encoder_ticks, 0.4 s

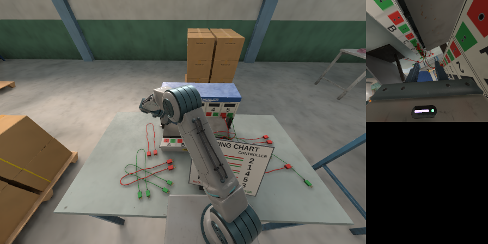R joints -32 44 7 83 -49 91 -18, 555 173 234, 9 -81 -58, 94 -12 32, 40. Torso joints 601. Base. Camera 5 151 766, 71 1 -70, 1 -100 0
1685,2553,2131,2998,1495,3085,1848,40,601,0,0,2048

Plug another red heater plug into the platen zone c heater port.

1745,2467,2052,3163,1374,2985,2013,40,601,0,0,2048
